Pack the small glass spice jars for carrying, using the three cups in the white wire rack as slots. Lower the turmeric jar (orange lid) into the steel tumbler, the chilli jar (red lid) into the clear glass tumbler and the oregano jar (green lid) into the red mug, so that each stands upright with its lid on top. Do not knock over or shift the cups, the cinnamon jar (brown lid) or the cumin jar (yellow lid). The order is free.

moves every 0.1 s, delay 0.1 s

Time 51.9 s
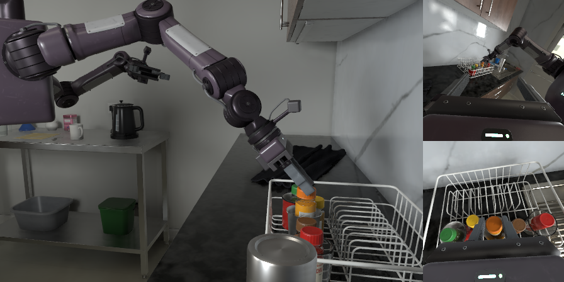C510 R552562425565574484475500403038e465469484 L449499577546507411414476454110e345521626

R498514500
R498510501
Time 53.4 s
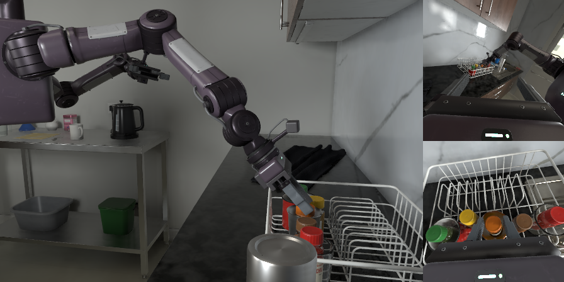C510 R552569425565574484475500403043e466473483 L449499577546507411414476454110e345521626

R497477501500500500540e496485502
R491465502500500500540e491475506
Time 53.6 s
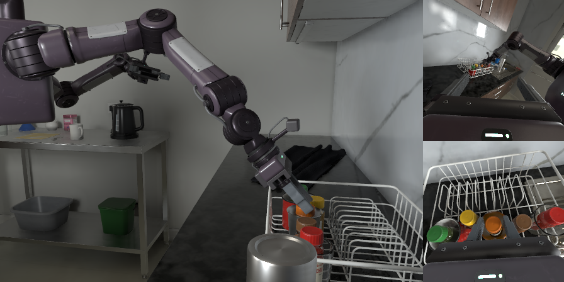C510 R552566425565574483475500403043e465469484 L449499577546507411414476454110e345520626

R483457504500500500540
R472458506500500500540
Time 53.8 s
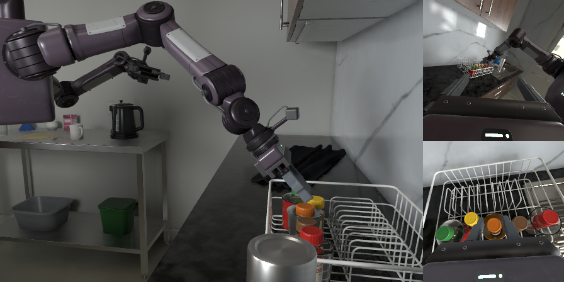C510 R549557426565574483475500403051e462462486 L449499577546507411414476454110e345521626

R463463509500500500540
R457469510500500500537
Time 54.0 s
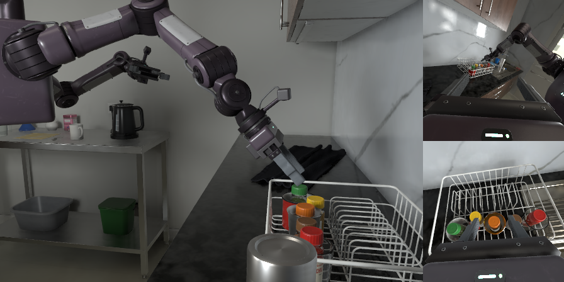C510 R545551427565574484475500403073e460459489 L449499577546507411414476454110e345521626

R457475509
R465483507
